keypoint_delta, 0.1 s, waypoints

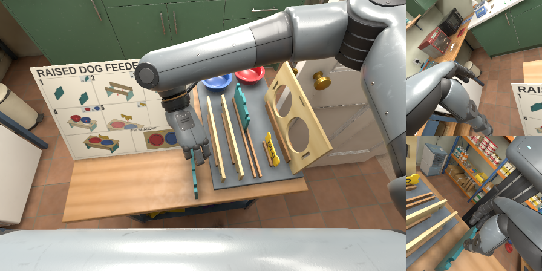R -17 481 237, 3 100 -4, 41 -5 -91, 33, tips 17 22 124, 26 72 125, 6 72 125, -13 40 67. L -501 292 351, 0 100 0, 70 0 -71, 96, tips 17 13 122, 29 -106 123, 6 -107 125, -18 -107 121. Base. Head 0 60. Camera 626, 0 86 50, 100 0 0

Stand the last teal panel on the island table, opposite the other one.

R508499513511500499485501500t500500500i501500500r500500499 L501500501 B500500500 E500498
